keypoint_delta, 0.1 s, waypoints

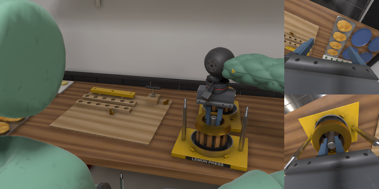R 221 475 764, 0 100 0, -94 0 35, 21. L -492 266 936, 0 100 0, -99 0 15, 110. Camera 582, -1 43 90, 100 2 0

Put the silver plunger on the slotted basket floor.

R500500500510501497491501504 L500500500501500501501500501
